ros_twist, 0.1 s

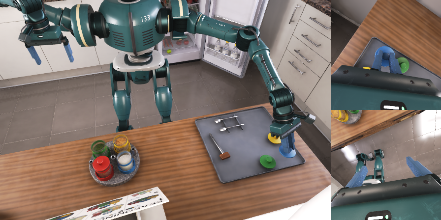R 297 -291 329, 0 0 -100, 0 -100 0, 110. L 624 564 73, 49 25 -84, 45 -89 0, 20. Base. Camera 1024 58 785, -68 6 -73, 10 99 -2

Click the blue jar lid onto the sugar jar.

right_twist: {linear: {x: 0.000, y: 0.000, z: 0.000}, angular: {x: 0.00, y: 0.00, z: 0.00}}
right_gripper: {position: 0.110}
left_twist: {linear: {x: -0.002, y: -0.227, z: 0.047}, angular: {x: -0.01, y: 0.05, z: -0.40}}
left_gripper: {position: 0.000}
cmd_vel: {linear: {x: 0.000, y: 0.000}, angular: {z: 0.00}}
